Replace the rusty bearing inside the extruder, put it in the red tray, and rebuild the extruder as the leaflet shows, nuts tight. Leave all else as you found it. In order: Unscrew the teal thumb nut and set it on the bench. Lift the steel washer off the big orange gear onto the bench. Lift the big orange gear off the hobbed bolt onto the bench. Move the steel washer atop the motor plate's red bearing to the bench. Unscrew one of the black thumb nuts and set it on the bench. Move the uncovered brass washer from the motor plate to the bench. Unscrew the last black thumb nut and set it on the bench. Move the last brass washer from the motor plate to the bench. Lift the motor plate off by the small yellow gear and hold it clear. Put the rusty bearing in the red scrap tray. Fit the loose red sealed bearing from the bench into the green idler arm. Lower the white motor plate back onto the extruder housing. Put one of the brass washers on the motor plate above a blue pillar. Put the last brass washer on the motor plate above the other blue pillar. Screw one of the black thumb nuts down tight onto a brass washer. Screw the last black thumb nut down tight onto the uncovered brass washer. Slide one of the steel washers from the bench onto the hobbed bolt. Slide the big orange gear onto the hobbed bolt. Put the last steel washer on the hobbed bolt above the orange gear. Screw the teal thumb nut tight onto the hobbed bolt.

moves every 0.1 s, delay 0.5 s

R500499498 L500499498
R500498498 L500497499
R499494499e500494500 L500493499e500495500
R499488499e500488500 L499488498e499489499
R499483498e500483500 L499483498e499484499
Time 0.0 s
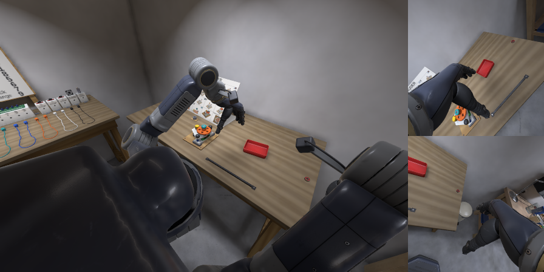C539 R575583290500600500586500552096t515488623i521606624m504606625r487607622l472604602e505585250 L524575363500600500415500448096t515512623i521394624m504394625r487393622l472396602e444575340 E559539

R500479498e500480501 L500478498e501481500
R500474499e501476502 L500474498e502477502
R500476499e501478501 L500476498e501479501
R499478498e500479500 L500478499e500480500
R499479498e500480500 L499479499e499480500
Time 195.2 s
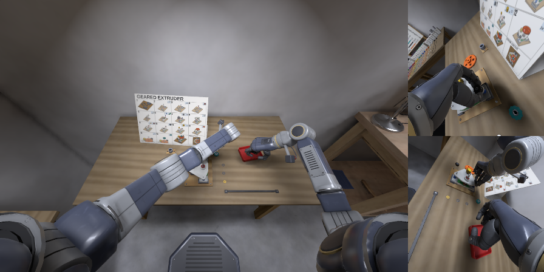C550 R560647342499600500406499533011t517528606i517566608m507544574r490540566l478539560e595612262 L497662353500600500600500501017t515470624i524439625m506437625r490457556l478458551e472597297 E500550

L499499498500504500500t500502500i500498500m500498500
L499498498500508500500t500503500i500497500m500497500
L498497498500522500500t500504500i500497500m500496500
L499496498500537500500t500504500i500494500m500496500r500501502l500501502
L499497498500546500500t500502500r500501504l500501503e456523491
L499499499500551499500t500501500r500503505l501502506
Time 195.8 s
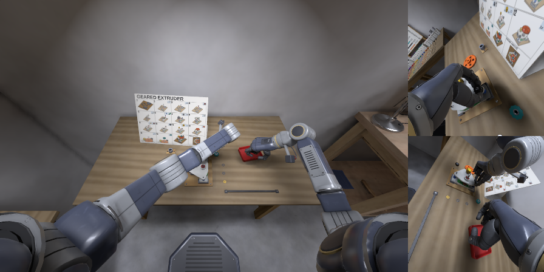C550 R560647342499600500406499533011t517528606i517566608m507544574r490540566l478539560e595612262 L497662352500600500600500499019t515471624i524438625m506436625r490457556l478458551e471598297 E500550

L499500499500553499500r500501506l500501504
L499499500501554500500m500499500l500500502e450513484
L499498500501554500500r500499503l500500502
L499498500500553500500r500500502
L500499500500553500500r500500502e460496491
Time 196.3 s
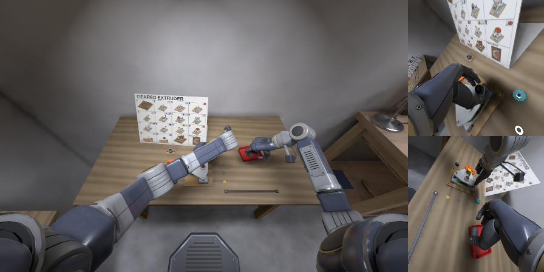C550 R560647342499600500406499533011t517528606i517566608m507544574r490540566l478539560e595612262 L497660352500600500587500450030t515476624i524431625m506431625r490458558l478459552e456607294 E500550

L500499500500552499500l501500501
L499499501500549499500l501500501
L499499501500544500500e476474517
L499498500500540500500l500501501
L499498500499539499500
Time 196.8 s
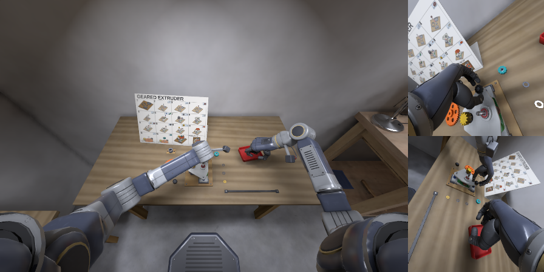C550 R561647342499600500406499533011t517528606i517566608m507544574r490540566l478539560e596612262 L497660353500600500502500400031t515476624i524430625m506430625r490459565l478460558e431614284 E500550

L499498500499538499500l500500501
L500498500500539500500
L501499498500542500500
L501498498500545499500
L500499499500545499500
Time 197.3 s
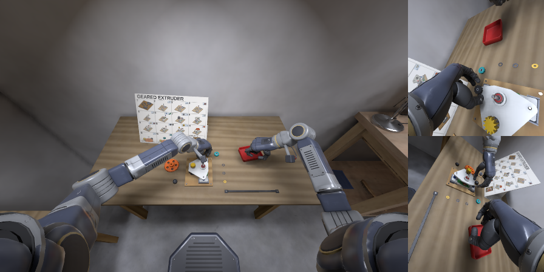C550 R561647342499600500406499533011t517528606i517566608m507544574r490540566l478539560e596612262 L498661352499600500423500436031t515476624i524430625m506430625r490460566l479461559e416604289 E500550

L498502500500543500500
L498503500500538500500
L499501499500523499500
hold
hold
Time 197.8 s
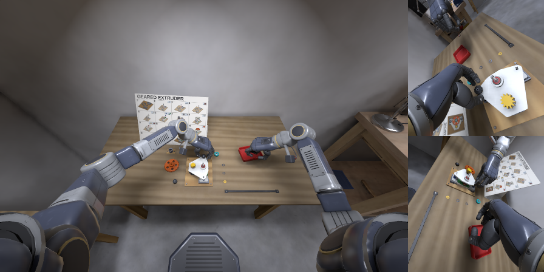C550 R561647342500600500406500533011t517528606i517566608m507544574r490540566l478539560e596612262 L498660352499600500400499508031t515476624i524430625m506430625r490460566l479461560e424597299 E500550

hold
L498500499
hold
Lt500496500i500505500m500504500
hold
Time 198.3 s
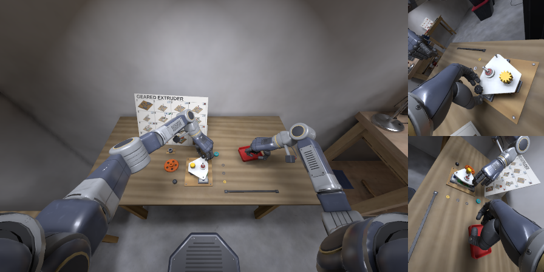C550 R560647342499600500406499533011t517528606i517566608m507544574r490540566l478539560e595612262 L497661352501600499419501558031t515476624i524430625m506430625r490460566l479461560e441590307 E500550

L499499498501499500500i500506500m500504501
Lt500497501i500506500m500504501
L498499498500498500500t500497500i500506500m500505500
L499499499500498500500t500496500m500506500
L499499499500497500500t500500499i499500500m500503500
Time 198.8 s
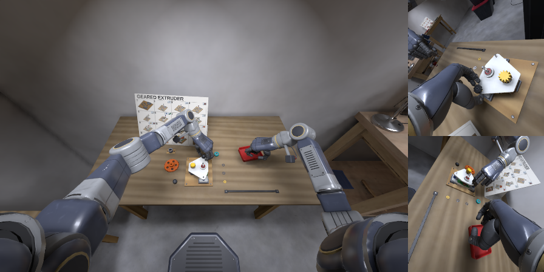C550 R560647342499600500406499533011t517528606i517566608m507544574r490540566l478539560e595612262 L497662352500600500418501558030t515475624i524431626m506431625r490460566l479461560e442590307 E500550

L500499498500495500500t501494499i499504499m500502499l500500499e493499500
L500499498500484500500t501489497i499506498m500503498r500500497l500500497
L499498498500468500500i499505498l501500497
L499498498500457500500r500500497
L500498499500455500500t503490498m500504498r500500497l501499498e463515477
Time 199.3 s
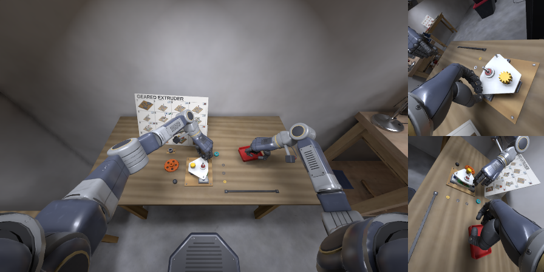C550 R561647342499600500406499533011t517528606i517566608m507544574r490540566l478539560e596612262 L497661353500600500417500556019t515472625i524438626m506437626r490460566l479461560e440590307 E500550

L501498499500455500500t503489498i499506499l501500498
L501498499500457499500t503489497i499506498m499505498r500500497l500500498e485523473
L501498500500458499500t503488497i499507498r500500497l500500498e497530470
L499499500500458500500l500500498
L499499500500457500500m500505498r500499497l500499498
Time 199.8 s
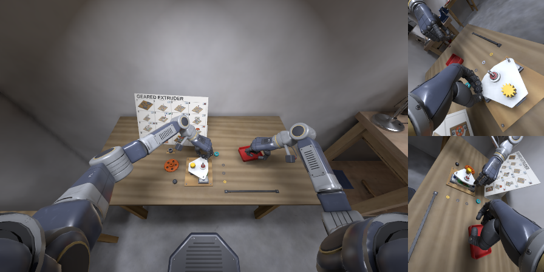C550 R561647342499600500406499533011t517528606i517566608m507544574r490540566l478539560e596612262 L498661352499600500401499515017t514471624i524439625m507438626r490460563l479461557e425596300 E500550

L499499500500457500500l500499498
L498500500500454501500
L498500499500449501500
L499500498500446501500r499499499l500499499e537507504
L499501497500445501500
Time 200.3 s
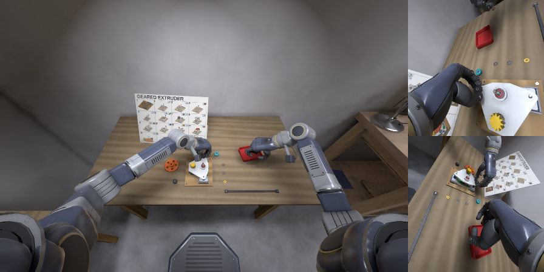C550 R561647342499600500406499533011t517528606i517566608m507544574r490540566l478539560e596612262 L498661353500600500422500438017t514470624i524439626m506438625r490460559l479460554e418607287 E500550

L499501497500445501500
L499501497500446501500e548486523
L500500497499446501500
L499499498499446501500
L499499498499450501500
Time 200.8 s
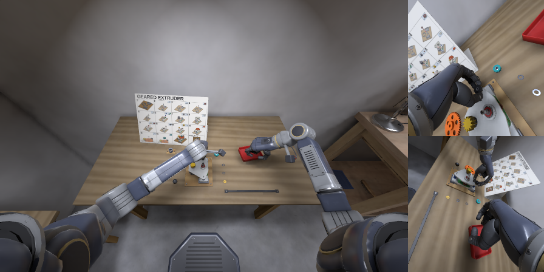C550 R561647342499600500406499533011t517528606i517566608m507544574r490540566l478539560e596612262 L498661353501600500501500400017t514470624i524439626m506438625r490459557l478459551e432617282 E500550

L499500499499455500500
L499500499500462500500
L499499498500478500500
hold
hold
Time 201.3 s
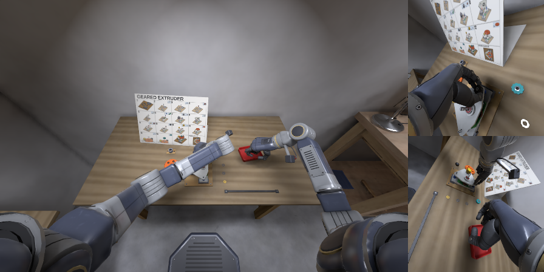C550 R560647342499600500406499533011t517528606i517566608m507544574r490540566l478539560e595612262 L497662353500600501586500449017t514470624i524439626m506438625r490458556l478458551e457609292 E500550

hold
hold
L499500499500501500500t502492498i499505499m500503499r500499500
L499500499500502500500t501498500i500501500m500501500
L499499498500504500500t500501500i500499500m500499500r500501500
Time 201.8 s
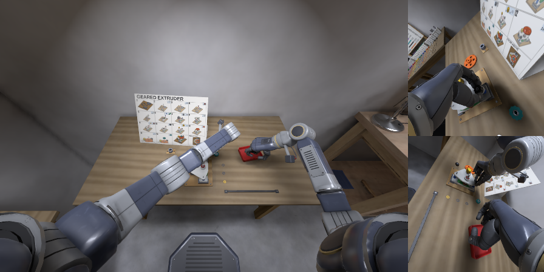C550 R560647342499600500406499533011t517528606i517566608m507544574r490540566l478539560e595612262 L497661352500600500600500501017t514470624i524439626m506438625r490458556l478458551e472598296 E500550

L499499498500509500500t500502500i500498500m500498500r500501500
L499498498500523500500t500503500i500497500m500497500e477517496
L499497498501537500500t500504500i500495500m500495500l500500501
L499497498500544500500t500504500i499493500m500494500r500502503l500501501
L499498498500547500500r500501506l501502505
